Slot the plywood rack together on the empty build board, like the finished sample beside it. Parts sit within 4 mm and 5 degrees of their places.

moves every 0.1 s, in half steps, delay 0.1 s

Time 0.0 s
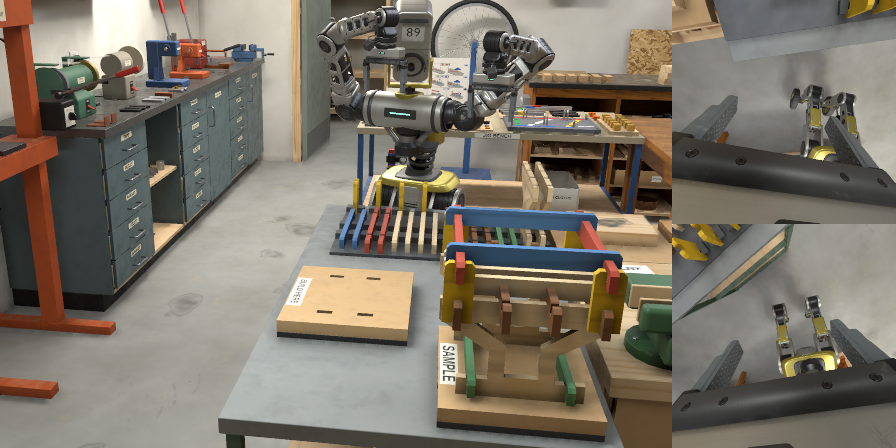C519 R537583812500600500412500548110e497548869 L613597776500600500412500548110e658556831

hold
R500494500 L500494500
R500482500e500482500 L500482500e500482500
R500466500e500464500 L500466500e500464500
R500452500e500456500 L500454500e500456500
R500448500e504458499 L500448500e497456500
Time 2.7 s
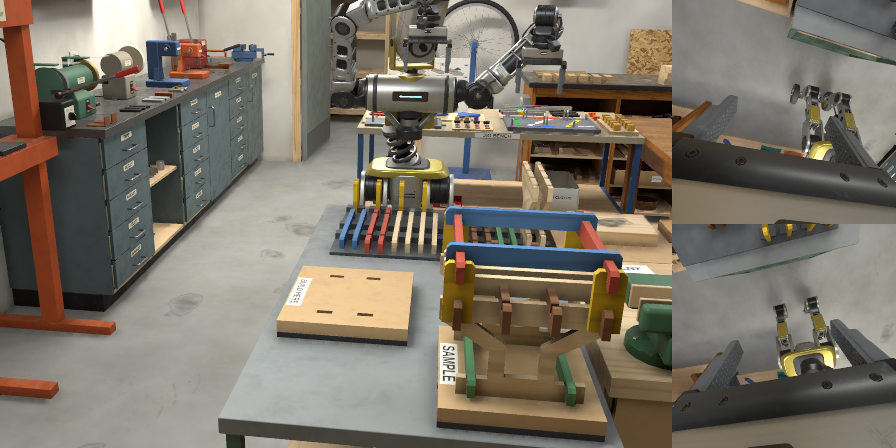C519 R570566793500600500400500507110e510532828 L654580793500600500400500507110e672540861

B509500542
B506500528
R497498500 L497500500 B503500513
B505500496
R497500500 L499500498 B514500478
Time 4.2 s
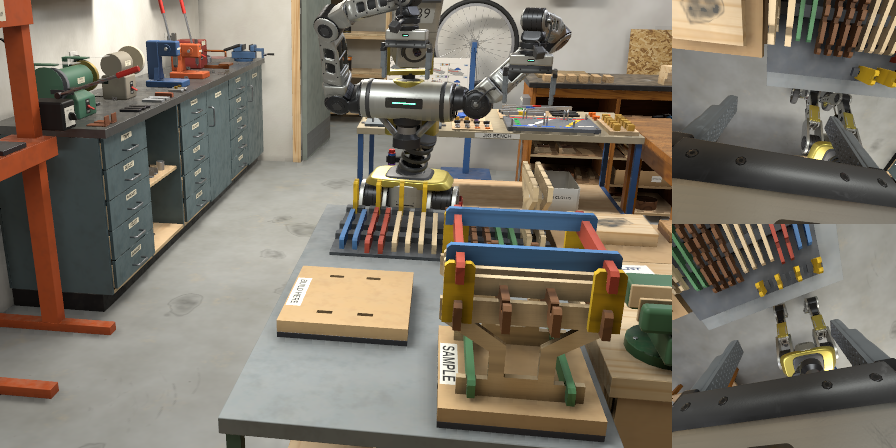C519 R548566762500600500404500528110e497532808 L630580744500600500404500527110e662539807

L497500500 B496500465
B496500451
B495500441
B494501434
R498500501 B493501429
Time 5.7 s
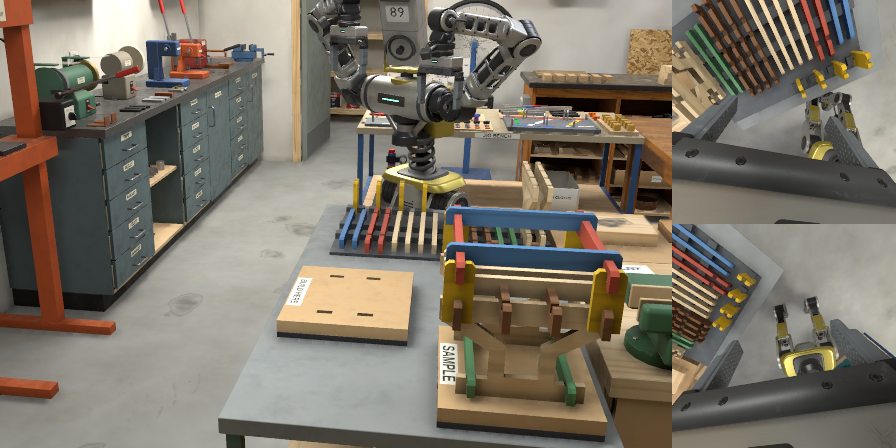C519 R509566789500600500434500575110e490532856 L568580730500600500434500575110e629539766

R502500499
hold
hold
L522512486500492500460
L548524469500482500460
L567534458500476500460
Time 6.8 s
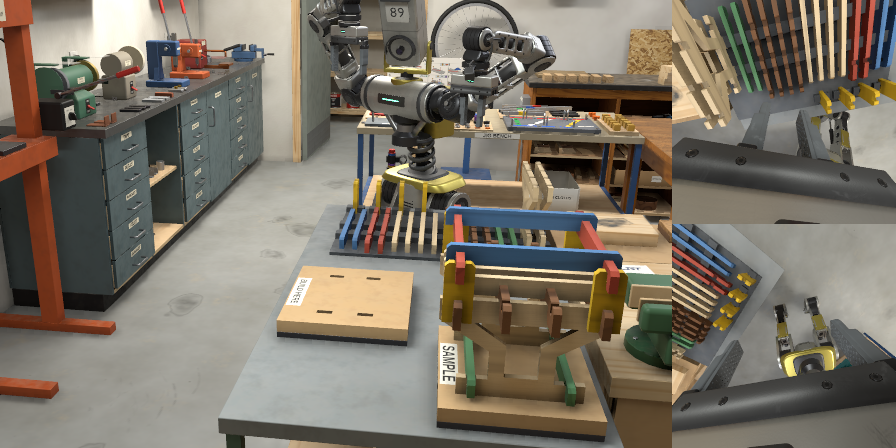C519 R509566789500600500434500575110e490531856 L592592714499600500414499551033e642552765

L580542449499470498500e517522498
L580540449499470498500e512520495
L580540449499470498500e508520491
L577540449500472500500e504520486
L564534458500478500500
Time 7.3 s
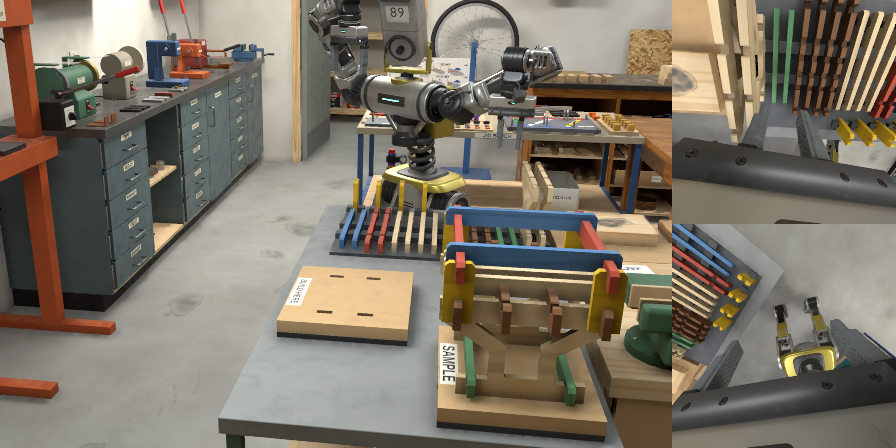C519 R509566789500600500434500575110e490532855 L612603701500600500404500527033e645557764

L548524469500482497500
L525512483
hold
hold
L500498500
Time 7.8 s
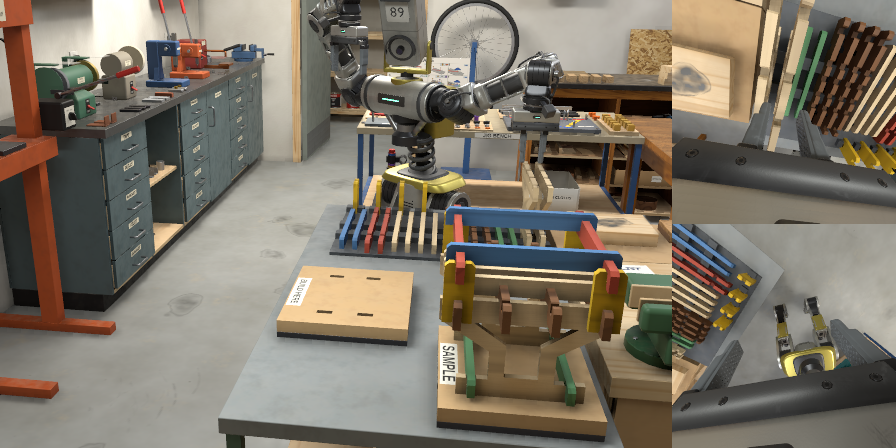C519 R509566789500600500434500575110e490532856 L623608694500600501401500514033e645560762

L500502500498500501492
L502520499
L502538499
L502544499
L500540500
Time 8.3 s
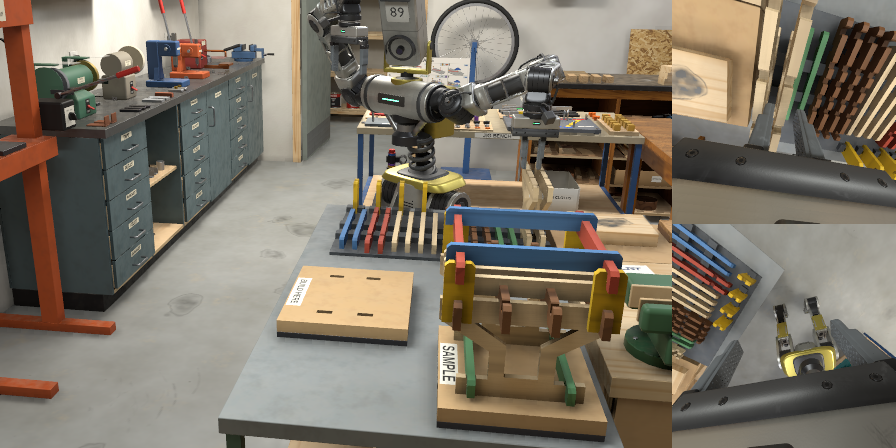C519 R509566789500600500434500575110e490532855 L623614693500600500401500514025e646561762

L500536500
L501530502
L500518500
hold
hold
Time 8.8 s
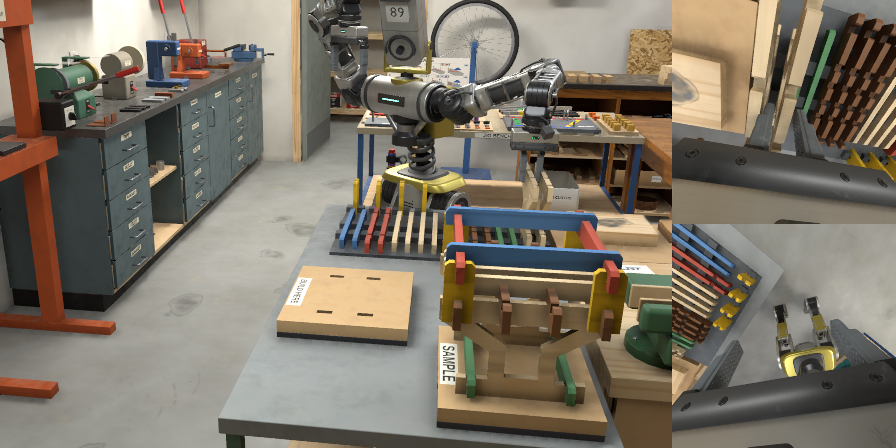C519 R509566789500600500434500575110e490532855 L623621693500600500401500514025e647564761

L500498500500498500475
hold
hold
L500500500
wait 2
L500468503
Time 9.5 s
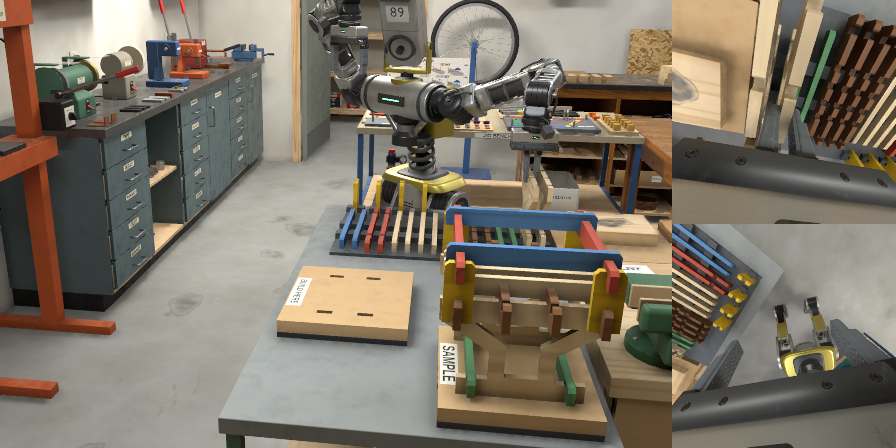C519 R509566789500600500434500575110e490532855 L623621694500600500401500514012e647564761

L498436510
L490424538
L481430569e512456556
L475436588e515456572
L473442594500500500500e516464573
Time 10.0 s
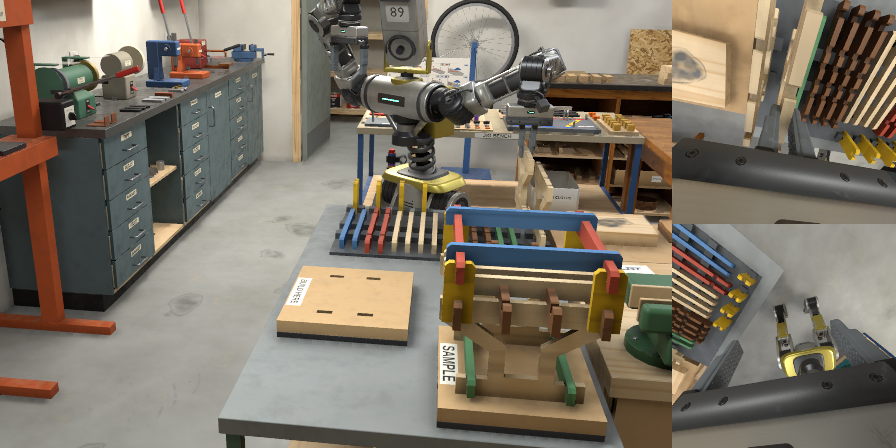C519 R509566789500600500434500575110e490531855 L620605704500600500401500514012e648557768

L473446594e515472572
L473448592e512480566
L477456578e515502545
L483466557e515512527
L491482532
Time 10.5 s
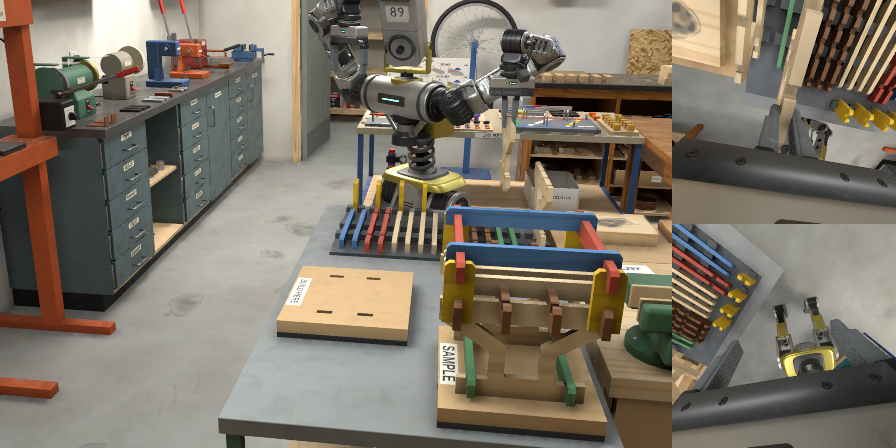C519 R509566789500600500434500575110e490532855 L614592727500600499401500514012e652551786

hold
hold
hold
B500500499
L500498500 B500500494
B500500486
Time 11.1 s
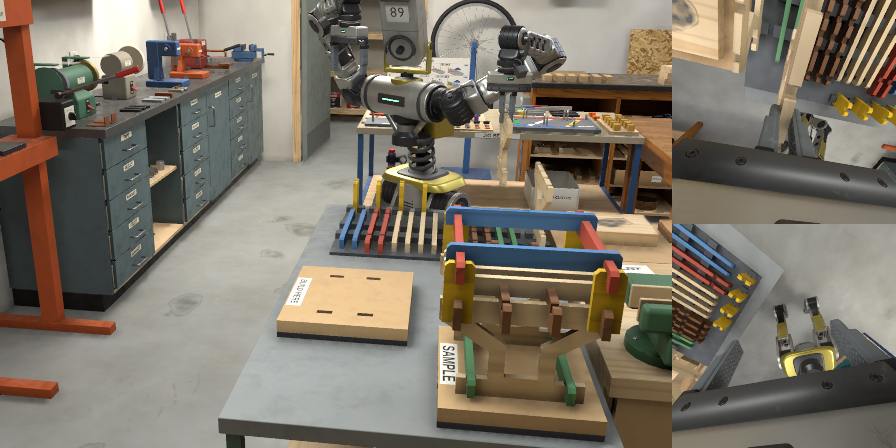C519 R509566789500600500434500575110e490532856 L613591730500600500401500514012e653552787

B500500478
L497498500 B500500471
R498500501 B500500464
B500500457
B500500451
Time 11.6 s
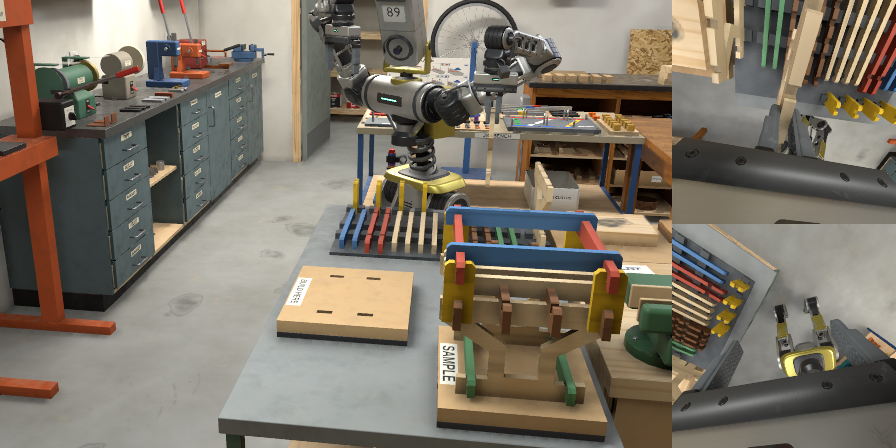C519 R503566796500600500442500582110e491532865 L599590725500600500403500524012e644552777

B500500446
B500500441
L497500500 B500500435
B500500430
R498500501 L500498500500502500500 B500500427
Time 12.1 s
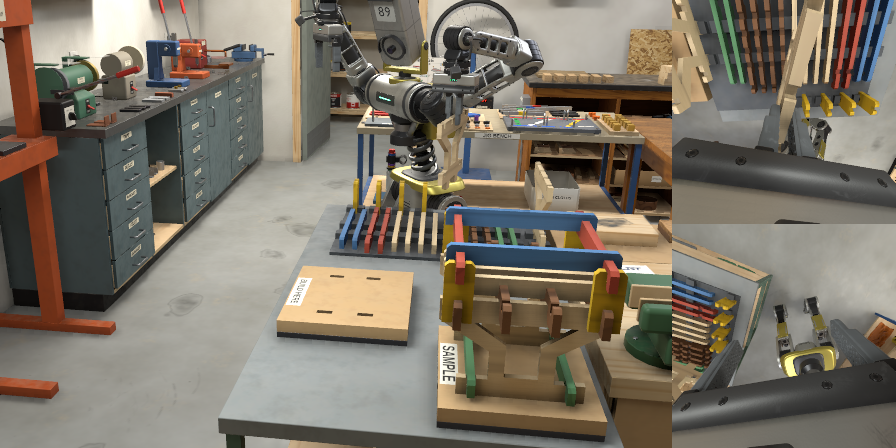C519 R492566809500600500459500591110e494532878 L573590721500600500410500543012e629552764

L500498500 B500500424
B500500421
B500500419
B500500418
B500500417
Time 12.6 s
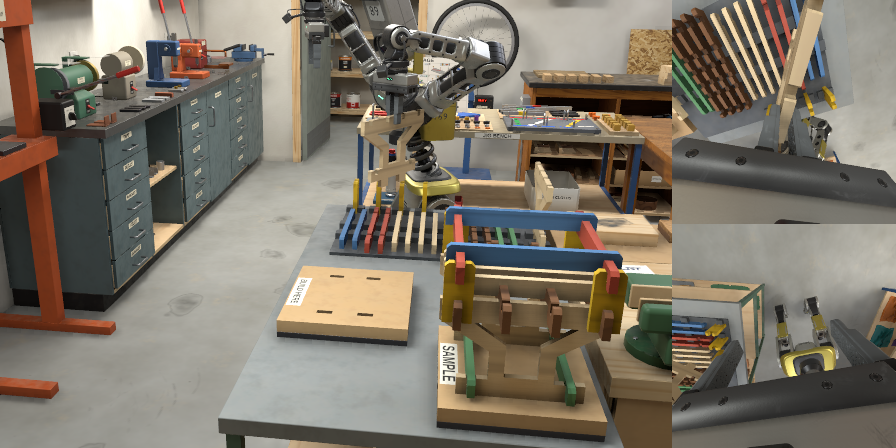C519 R482566835500600500491500600110e508532902 L530590726500600500429500570012e593552747

B500500417
B500500418
B500500420
B500500422
B500500424
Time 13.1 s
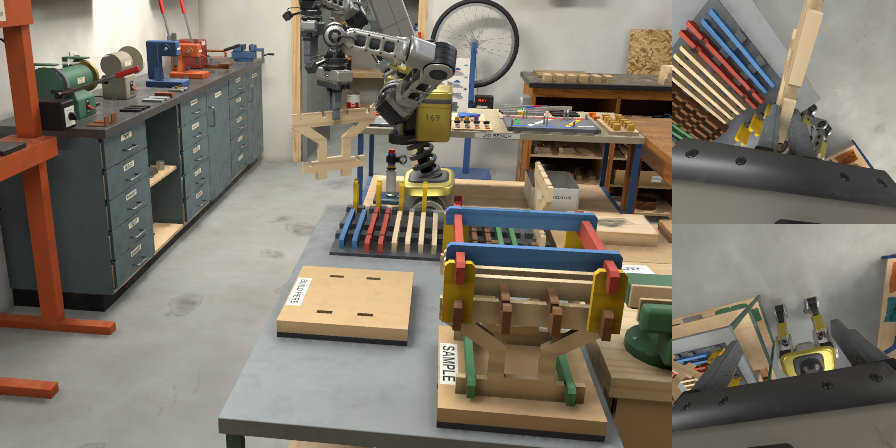C519 R480566862500600500522500598110e525532917 L492590743500600500454500589012e559552743

B500500427
B500500431
B500500436
B500500441
B500500446
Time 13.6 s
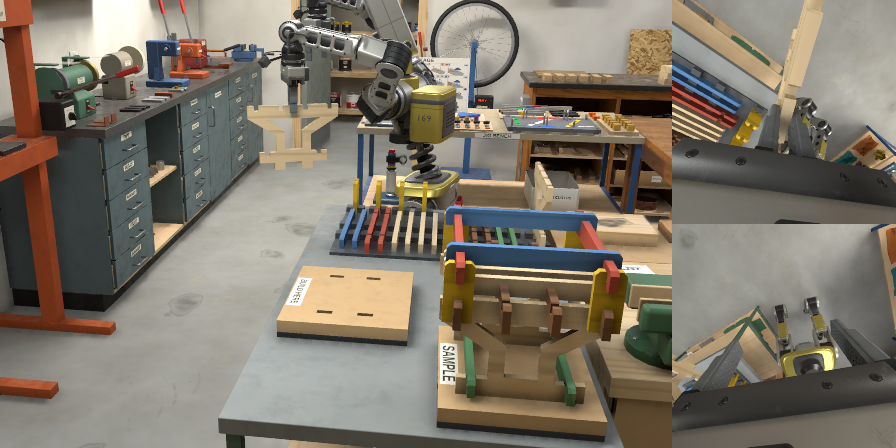C519 R485566882500600500545500589110e540532924 L468590764500600500477500597012e536552747

L502498499 B500500452
B500500459
L502500499 B500500466
L502500499 B500500472
R500500497 B500500479
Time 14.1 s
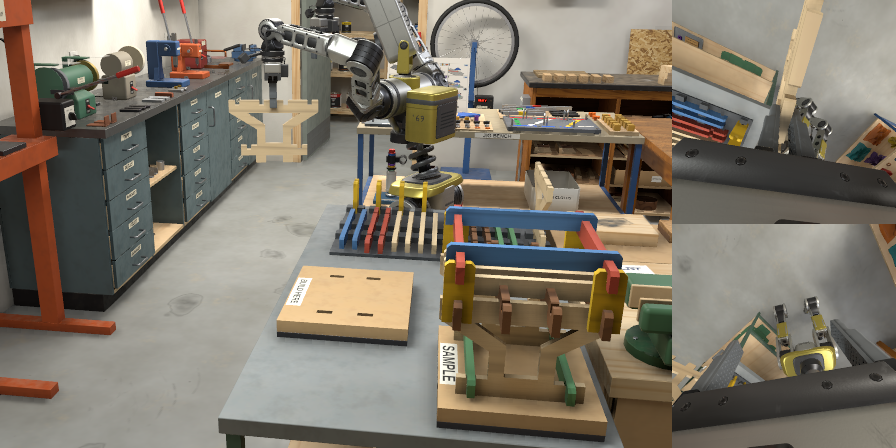C519 R491566897500600500561500580110e554532928 L453591783500600500495500600012e516552755

B500500487
L502498499 B500500494
B501500500
R500500500 B504500506
L500500500500498500500 B508500511
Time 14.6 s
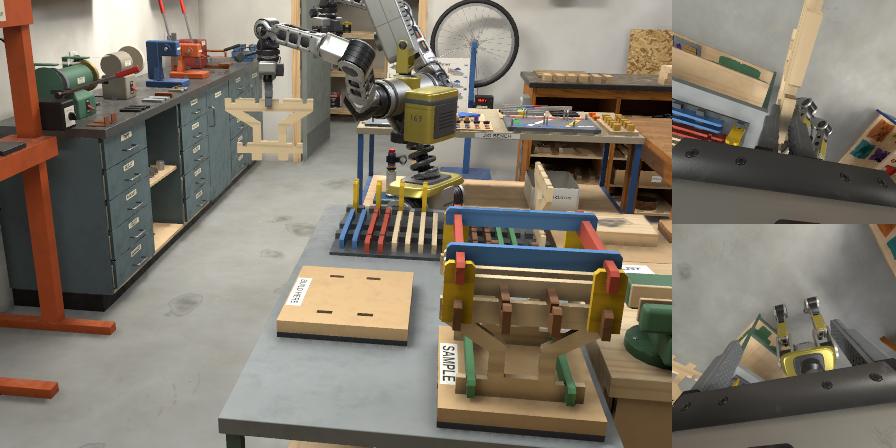C519 R493566899500600500563500578110e555532928 L451590787500600500498500600012e514552756

B512500516
B515500521
L500498500 B519501526
B522501530
L499500498 B525501535
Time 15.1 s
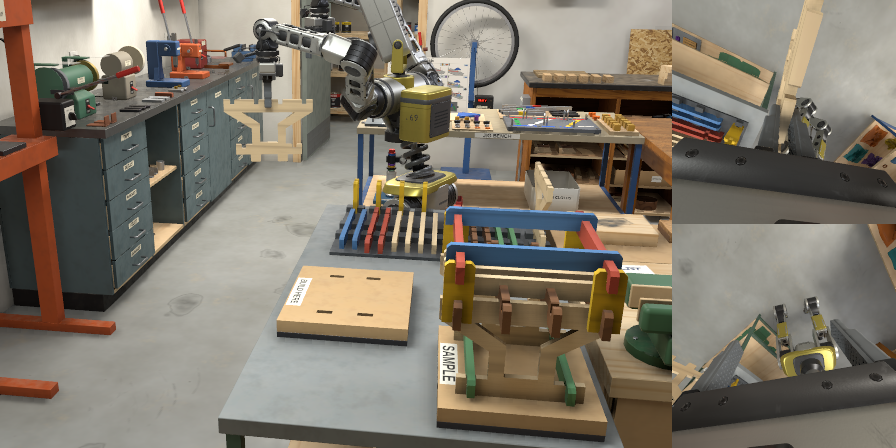C519 R485566898500600500558500582110e545532931 L450590783500600500491500600012e515552757

B529501539
R499500498 B532501544
B535501548
B537502552
B540502556
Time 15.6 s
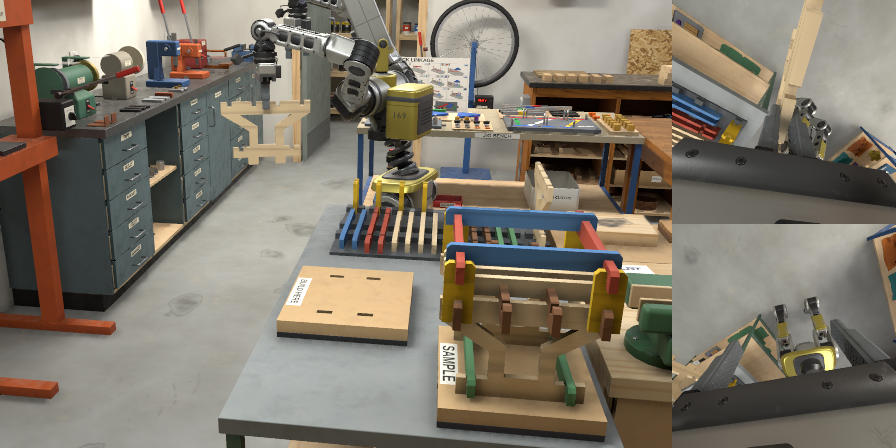C519 R463566893500600500543500590110e513532937 L449591774500600500474500596012e518552760

B543502559
L500498500 B546503563
B548503566
B550503569
L502500499 B552503572
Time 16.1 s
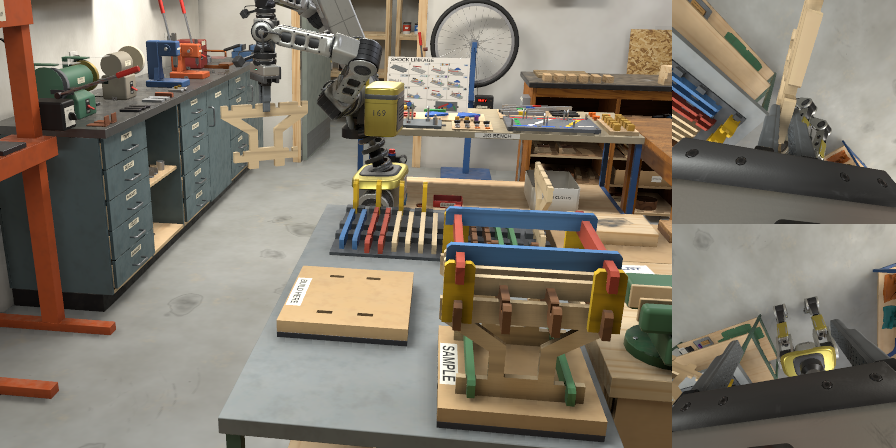C519 R435566881500600500520500598110e472532935 L450590762500600500451500587012e521552765

B554504575
B556504577
B557504579
B558505581
B560505582
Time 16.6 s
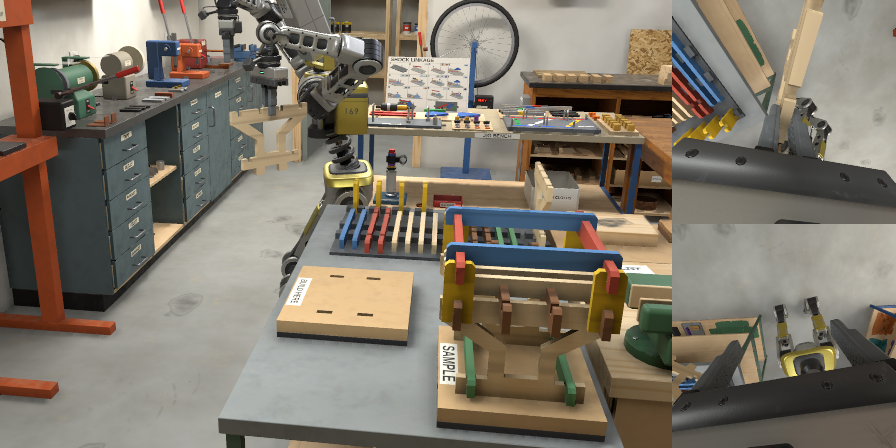C519 R407566858500600500491500600110e426532920 L456590748500600500428500570012e522552772

B561505584
B561505585
B561505585
B562504586
B562505586
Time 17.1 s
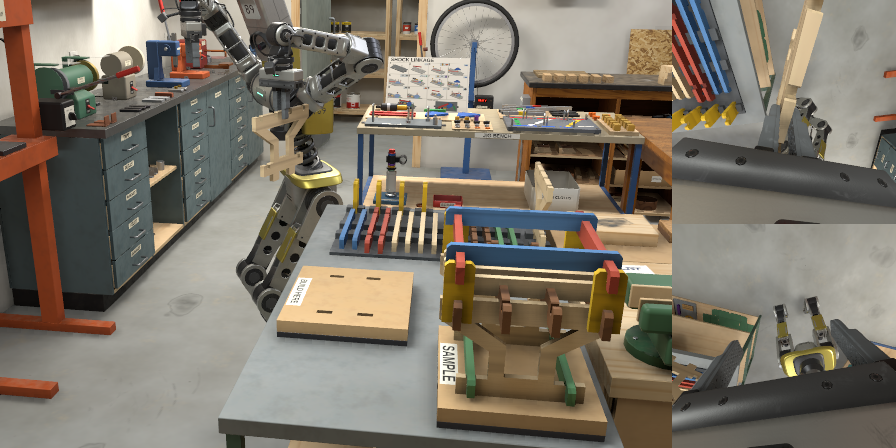C519 R385566823500600500459500591110e383532888 L466590736500600500410500543012e521553779

B562505586
B561505585
B561505584
B560505583
B560504582
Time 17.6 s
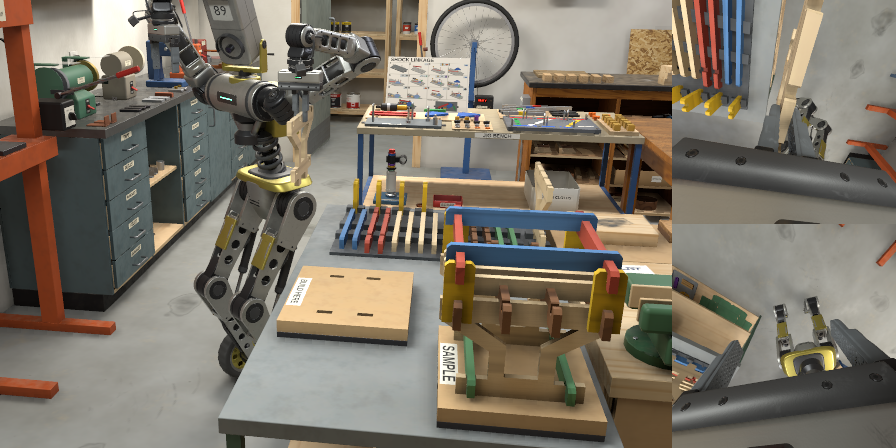C519 R375566788500600500435500576110e357532854 L478590727500600500401500515012e519553785

B558504581
B557504579
B555504577
B554504575
B552503572
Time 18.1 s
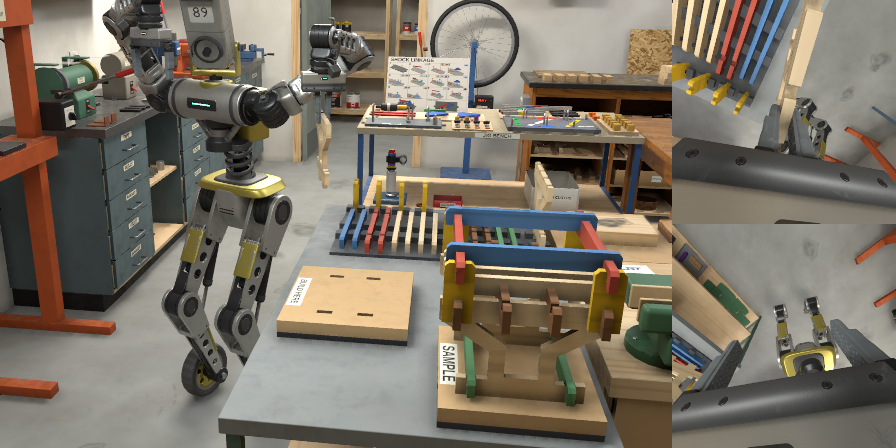C519 R377566745500600500413500550110e337532798 L495590723500600500402500481012e514552791

B550503569
B547503565
B545503562
B543502559
B540502556
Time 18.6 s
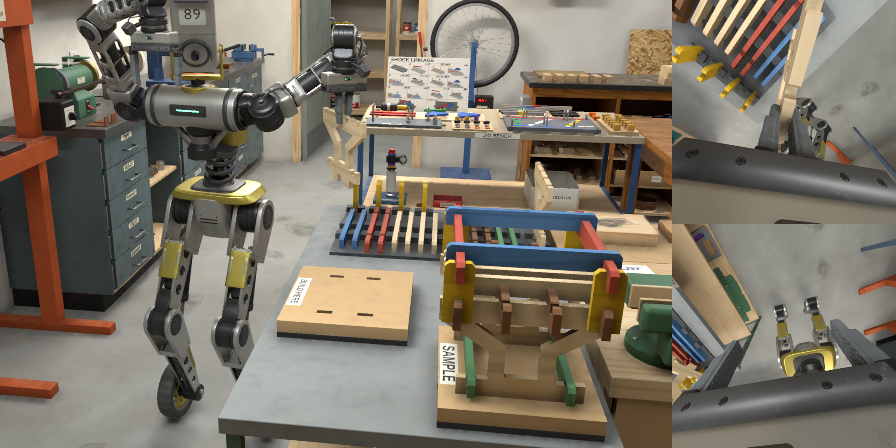C519 R387566718500600500404500529110e336532764 L506591723500600500409500459012e510552793

B537502551
L500498500 B534501547
B531501543
B528501539
B525501534
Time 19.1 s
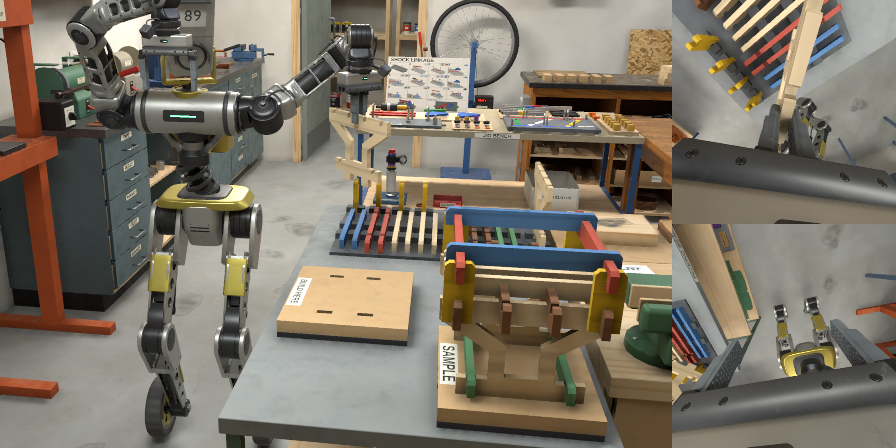C519 R400566696500600500400500508110e341532728 L516590725500600500419500441012e505552795

L500500500 B522501530
R498500501 B518500525
B514500520
B511500515
L500498500 B508500510
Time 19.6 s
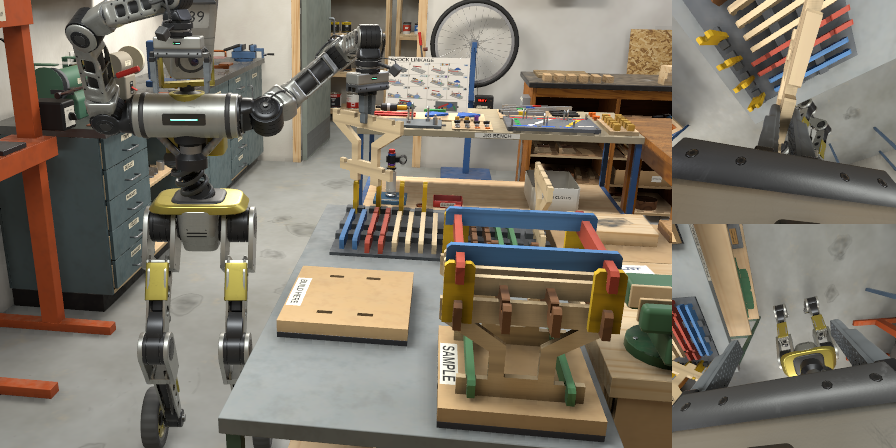C519 R408566687500600500400500499110e345532716 L521591727500600500425500434012e503552795

B504500505
R497500500
L498498501
hold
hold
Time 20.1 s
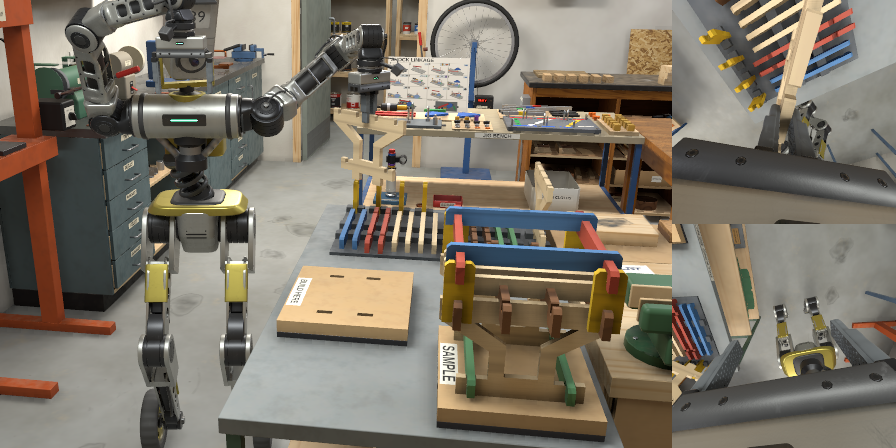C519 R409566685500600500400500497110e346532713 L522590727500600500426500433012e503552795

hold
hold
hold
B508500503
B522500507
B537500512
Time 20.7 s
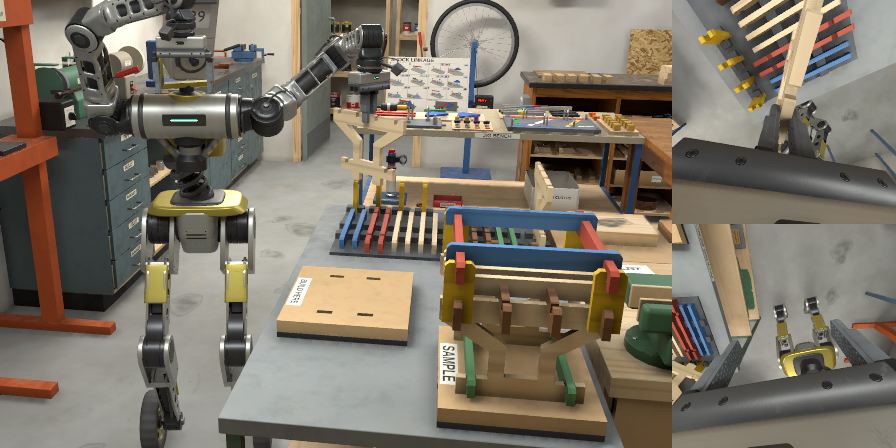C519 R410566682500600499400500496110e347532709 L522590725500600499427499432012e503552792

B548501516
B555501518
B558501519
B556501518
B549501516
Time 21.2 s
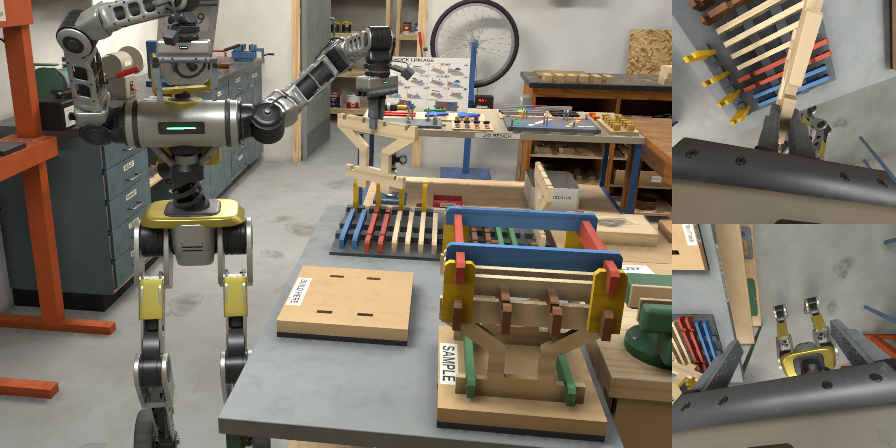C519 R418566653500600500401500489110e353532676 L527590703500600500431500427012e503552770

B538501513
B524500509
B511500503
B509500492
B521499477
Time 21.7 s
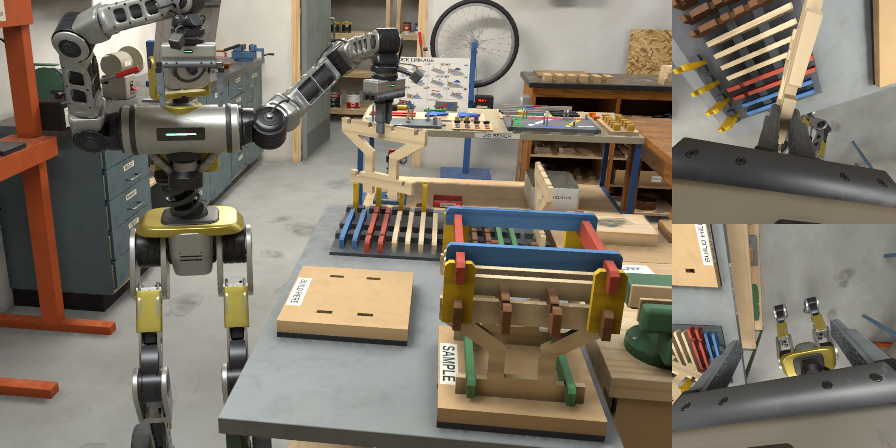C519 R422566641500600500401500487110e356532663 L529590694500600500433500426012e504552760

L500500494 B537499463
B550498453
L499500493 B555498448
R497500500 B554497449
B547498456
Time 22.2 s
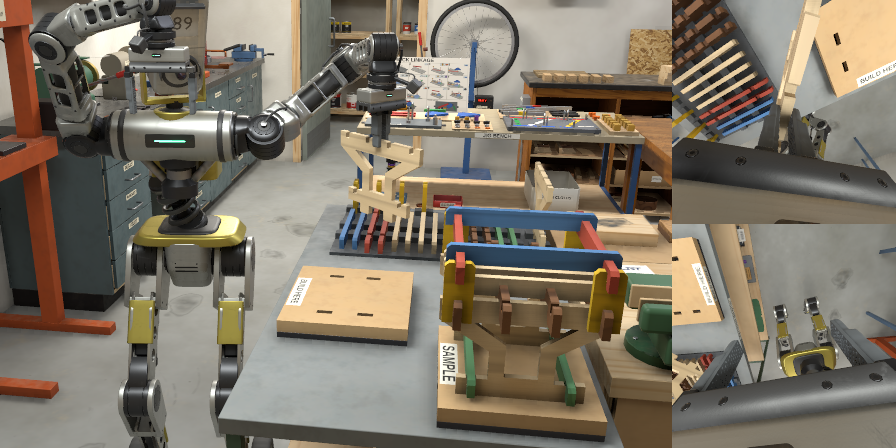C519 R410566616500600500400500503110e349532650 L524591651500600500422500437012e509552725

B534499467
B518500482
R504496507 L502498509
hold
hold
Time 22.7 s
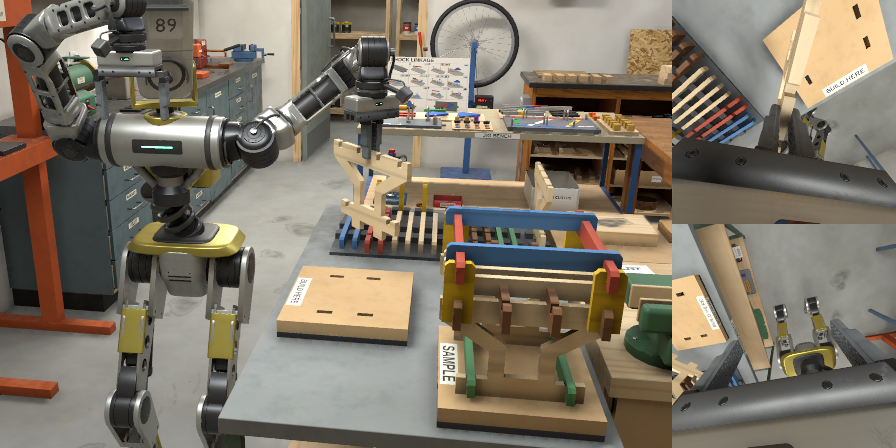C519 R402566603500600500401500511110e343532639 L519590628500600500417500444012e510552698

R499502498
R499502498
hold
hold
L493506474502490499500
L487516445503478497500
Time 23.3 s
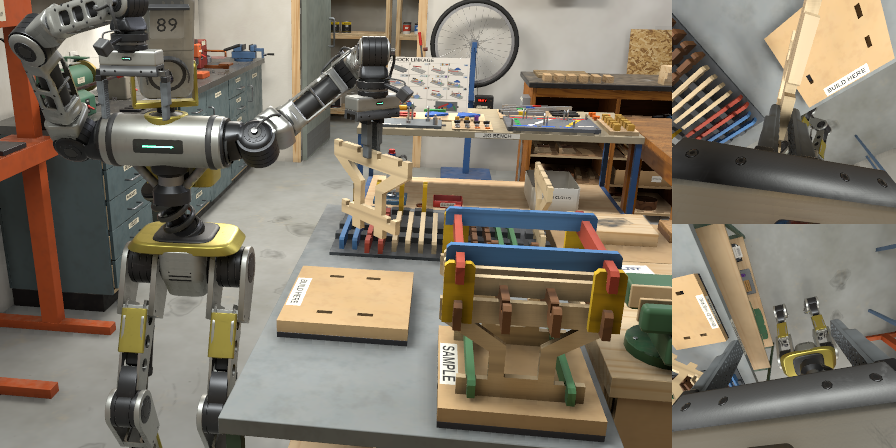C519 R402566603500600500401500511110e343532640 L519591628500600500418500443012e510551697

L482522421504470499500
L480524409504466499500
L478528408503464497500
L478528408503464497500e490472403
L477526406503464497500e492484399
